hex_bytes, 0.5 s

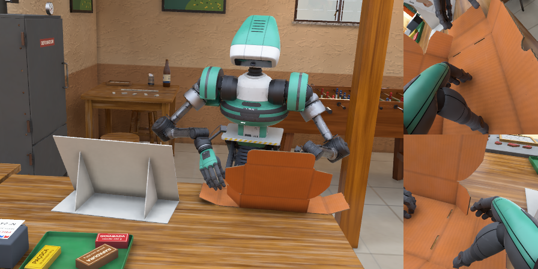R 108 619 1616, 52 85 -10, -14 -3 -99, 93, tips 15 -7 125, 22 103 124, 4 100 125, -12 101 122, -28 99 105. L 332 666 1582, -2 100 -3, 99 2 16, 90, tips 15 7 125, 20 -96 127, 4 -99 125, -12 -101 121, -27 -97 106. Base. Camera 1461, 1 26 97, 100 -4 0

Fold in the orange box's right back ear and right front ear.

75353D8AA64E7598EC09D80080080080080080080080080080080080080080080080080080080080080038780A8398087FF7F0805800800800800800800800800800800800800
